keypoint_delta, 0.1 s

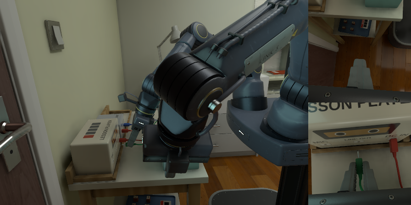R -102 358 641, -43 90 -1, -3 0 100, 11. L 19 263 346, -9 90 43, 100 9 3, 0. Base. Camera 1176, -2 31 95, 100 5 0

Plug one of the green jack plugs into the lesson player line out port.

R500500502500500510501500489 L500500500 B500500500
